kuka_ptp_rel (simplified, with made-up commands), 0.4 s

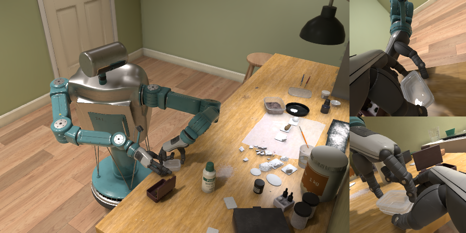R joints 101 -18 -87 69 -153 29 -62, 529 363 16, -19 86 -47, 94 29 15, 58, tips 17 19 125, 22 106 124, 3 78 126. L joints 110 75 -67 90 122 -92 -59, 528 385 37, 2 0 -100, -19 98 0, 47, tips 15 -4 124, 15 -89 125, 6 -44 69. Torso joints 69. Camera 1485 517 901, -83 -10 -55, -13 99 1

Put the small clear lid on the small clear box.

R: PTP_REL {A1 0.01, A2 -0.03, A3 -0.03, A4 -0.10, A5 0.06, A6 -0.06, A7 -0.03}
R: GRIP(57.0)
R: SET_index({index_x 0.0, index_y 0.8, index_z -0.2})
L: PTP_REL {A1 -1.13, A2 0.35, A3 -0.27, A4 0.33, A5 -0.12, A6 1.09, A7 -0.80}
L: GRIP(32.2)
